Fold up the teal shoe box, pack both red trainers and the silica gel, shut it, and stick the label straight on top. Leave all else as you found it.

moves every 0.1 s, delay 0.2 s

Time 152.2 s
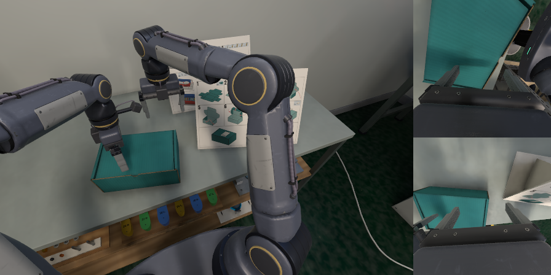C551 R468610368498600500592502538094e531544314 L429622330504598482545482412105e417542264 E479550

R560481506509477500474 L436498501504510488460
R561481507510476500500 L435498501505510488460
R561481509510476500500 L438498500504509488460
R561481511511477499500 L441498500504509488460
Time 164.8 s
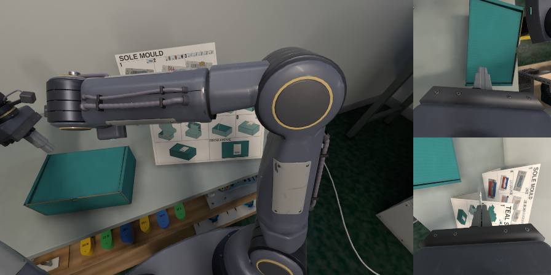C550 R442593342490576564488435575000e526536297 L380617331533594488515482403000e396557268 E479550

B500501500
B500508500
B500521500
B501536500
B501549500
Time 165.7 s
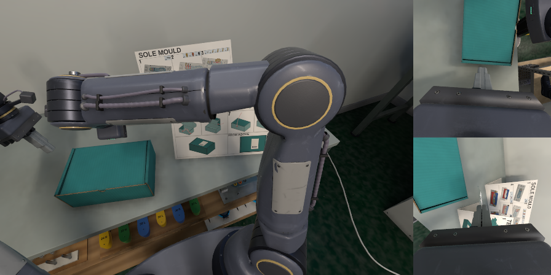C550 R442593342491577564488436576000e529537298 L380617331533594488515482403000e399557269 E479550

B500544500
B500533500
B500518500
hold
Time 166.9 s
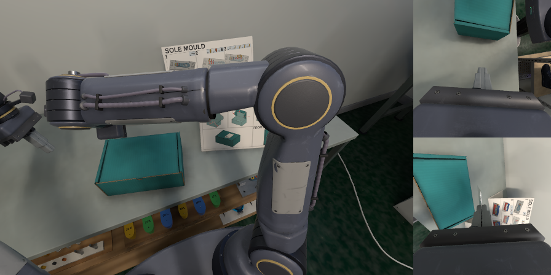C550 R442593342490577564488436576000e525536297 L380617331533594488515482403000e396557268 E479550

R501531498 L545499515
R501530498 L549499518
R501530497 L552499519
R502528495 L553499518
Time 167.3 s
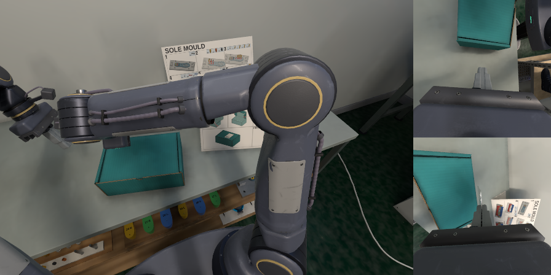C550 R442604341491576564488436576000e523537298 L395618337533594488515482403000e400554270 E479550

R502524491 L553499518
R503521487 L552500518
R503518485 L548503514
R503517485 L544505509
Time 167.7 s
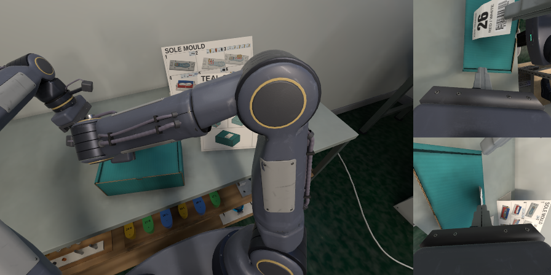C550 R442615338490576564488436576000e520538298 L417618345533594488515482403000e407553275 E479550

R502517486 L541508505
R502517489 L539512503
R502516491 L532518502
R502514493 L522521501
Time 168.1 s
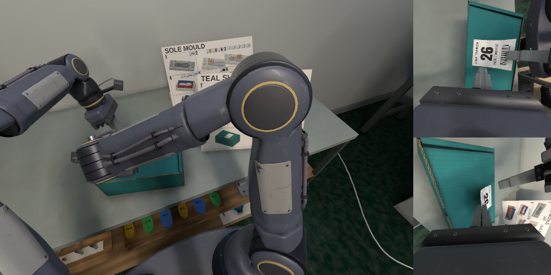C550 R443622333490576564488436576000e517539298 L434621348533594488515482403000e412553278 E479550

R501513494 L513520500
R501512495 L507518499
R501508496 L503514499
R501503498500500500510 L501512498
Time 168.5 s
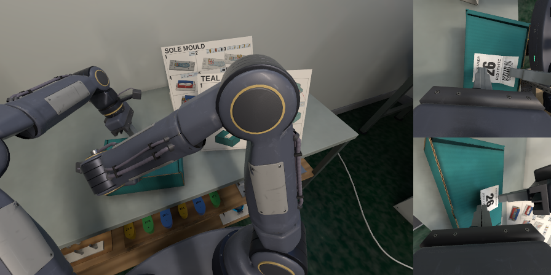C550 R444629330490576564488436576000e514539297 L441631349533594488515482403000e413554281 E479550

L500506499
hold
hold
hold
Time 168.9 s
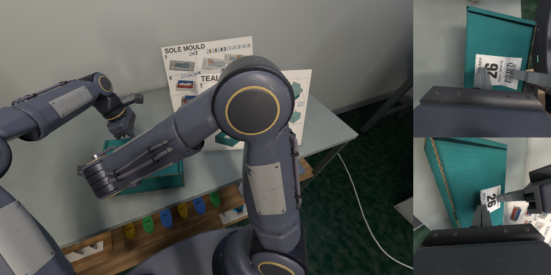C550 R444629330490576564488435575006e513540298 L441632349533594488515483403000e413554281 E479550

hold
R501498499
R501494496
R502490492
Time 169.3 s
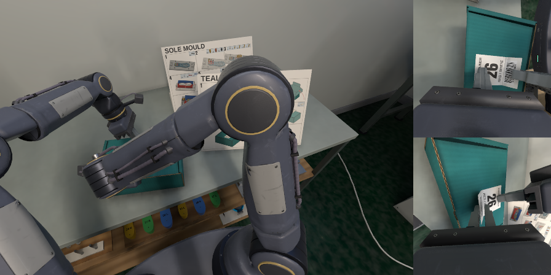C550 R444629330490576564488436576010e513540298 L441632349533594488515483403000e413554281 E479550

R502488490
R502490491
R501493494
hold
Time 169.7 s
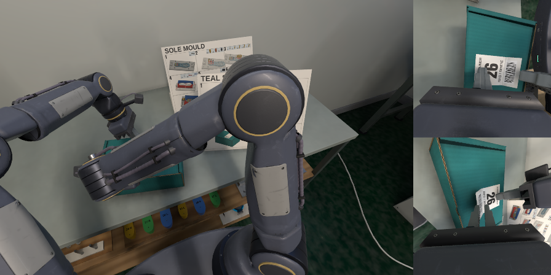C550 R444625327490576564488436576011e515538296 L441632349533594488515483403000e413554281 E479550

hold
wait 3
R500500499
hold
hold
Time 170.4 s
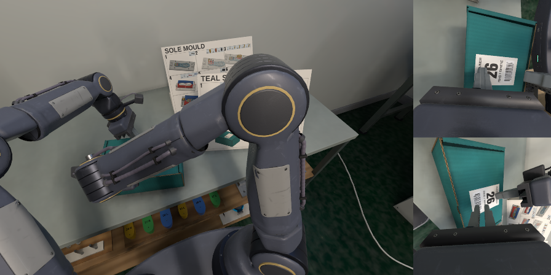C550 R444625326490576564488436576011e516538296 L441632349533594488515483403000e413554281 E479550

R500499500
hold
R501498498 L500502498
R505491493 L501495496
R511483488500500500540 L501489492
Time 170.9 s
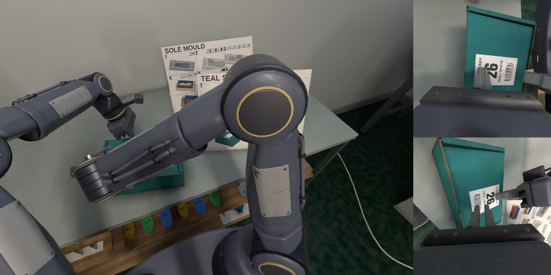C550 R444624326491577564488436576011e516538296 L441632349533594488515483403000e413554281 E479550

R521478489500500501540 L503489483
R531479495500500500540 L504495475
R540482503500500500540 L504501476
R545485508500501500540 L503505483
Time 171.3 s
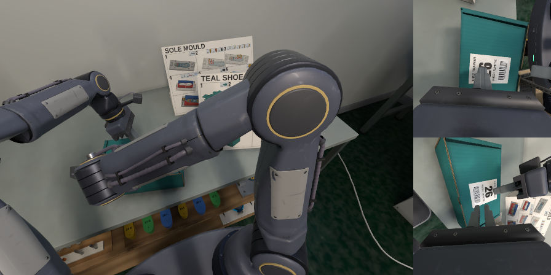C550 R452617323490576564488436576011e526535293 L442629343533594488515482403000e413550275 E479550

R546486511500501500540 L502509492
R547486511500500500540 L501511497
R546487510500500500540 L500507499
R544487510500500499540 L500502498
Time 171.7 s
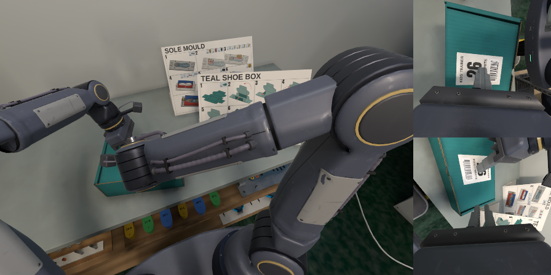C550 R471611327490576564489436576011e548533288 L442633338533594488515482403000e412549273 E479550

R537489509500500499540 L500495497
R527492506500500500530 L501489493
R516495502 L502489484
L504495477
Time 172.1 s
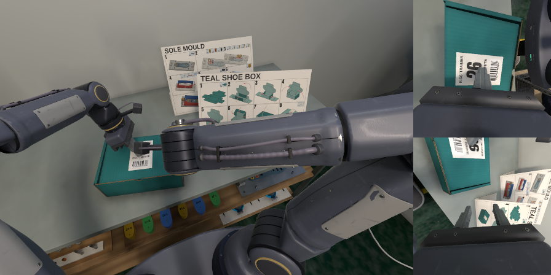C550 R487606331490577563489436576053e564536280 L443630337533594488515482403000e412548272 E479550

L503502479
L502506484
L501509492
L501510497
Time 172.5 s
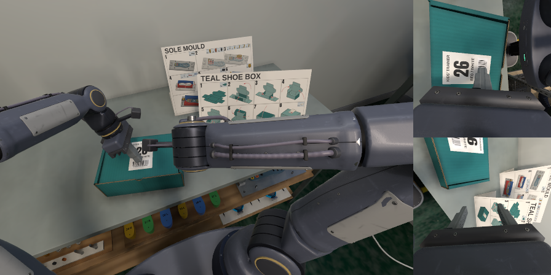C550 R487606332490577563489436576070e566536279 L444631329533594488515482403000e411545266 E479550

L500507499
L500503499
hold
hold
L498490499
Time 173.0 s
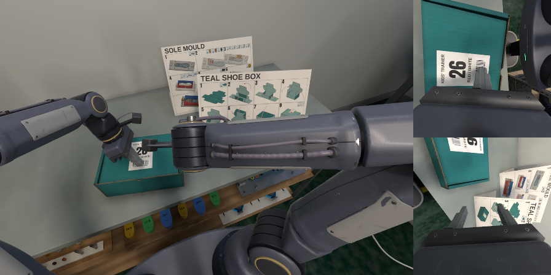C550 R487606332490577564489436576070e566536279 L444633329533594488515483403000e411546266 E479550

L495477498500500500540
L489465497500500500540
L481464497500501500540
L469471496500501500540
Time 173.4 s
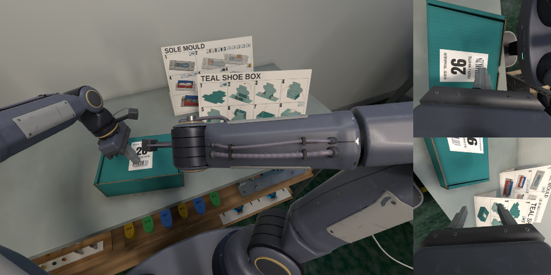C550 R487606332490577563489436576070e566536279 L441625329533594488515482403001e411544262 E479550

L458479495500500500540
L451484494500499500540
L450486495
L450487495
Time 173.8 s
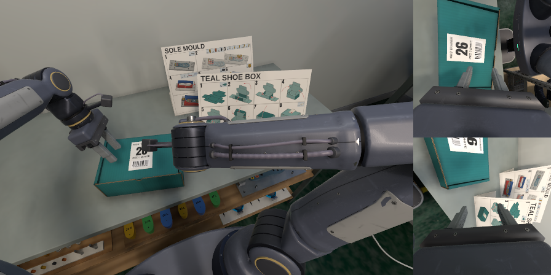C550 R487606332490577564489436576070e566536279 L425615327533594488515483403059e408543257 E479550

L451488495
L460490495
L471493496
L484496497
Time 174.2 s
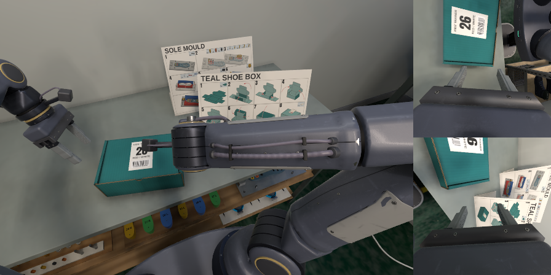C550 R487606332490577564489436576070e566536279 L406610325533594488515483403070e404545256 E479550

hold
hold
hold
hold
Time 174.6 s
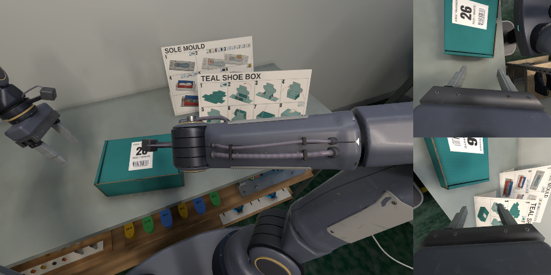C550 R487606332490577564489436576070e566536279 L401610325533594488515482403070e403546257 E479550

hold
L502499500
hold
hold
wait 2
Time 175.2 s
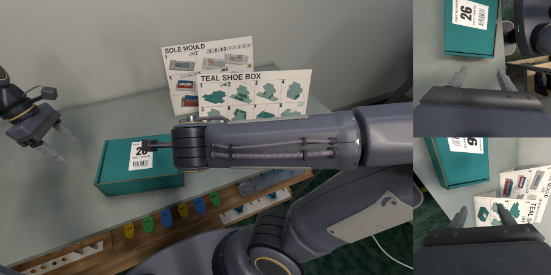C550 R487606332490577564489436576070e566536279 L402609325533594488515482403070e403546257 E479550

hold
hold
hold
hold
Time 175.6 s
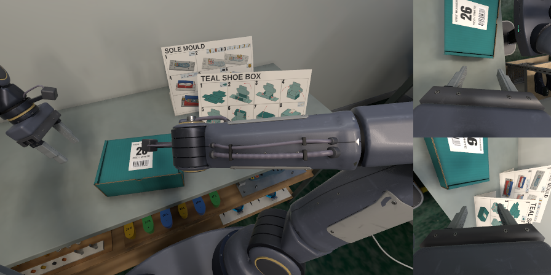C550 R487606332490577564489436576070e566536279 L402609325533594488515482403070e403546257 E479550

hold
hold
hold
hold
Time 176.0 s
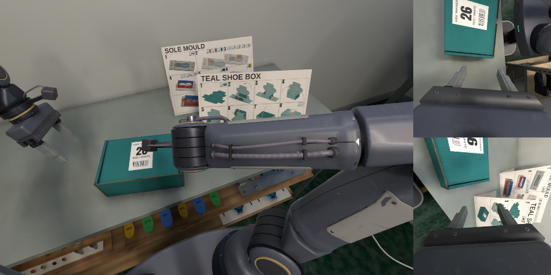C550 R487606332490577564489436576070e566536279 L402609325533594488515482403070e403546257 E479550

done
